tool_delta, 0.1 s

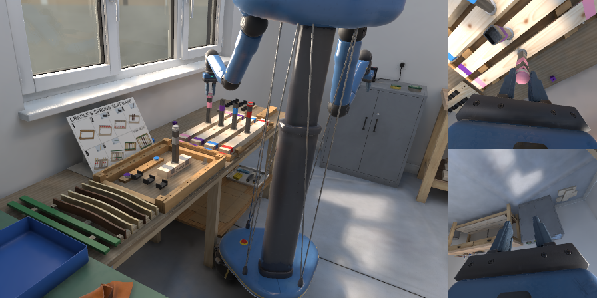R 814 427 1890, 36 81 46, -78 0 62, 44. L -45 560 2039, 0 100 0, -96 0 -29, 28. Base. Camera 790, 3 41 91, 100 -7 0

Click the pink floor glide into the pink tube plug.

R501498501500500500500 L500500518500501500472 B500500500
